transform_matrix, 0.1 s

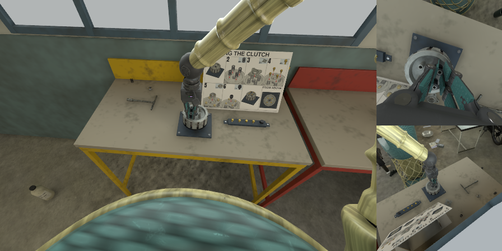R 631 78 110, 1 0 -100, -7 100 0, 13. Base. Camera 126 12 636, 63 10 -77, 15 -99 0
matrix: -0.997 -0.074 0.009 0.631 -0.074 0.997 -0.001 0.078 -0.009 -0.002 -1.000 0.110; gripper: 0.013
base: 0.000 0.000 0.000

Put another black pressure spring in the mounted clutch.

matrix: -0.997 -0.075 0.008 0.631 -0.075 0.997 -0.002 0.078 -0.008 -0.002 -1.000 0.110; gripper: 0.026
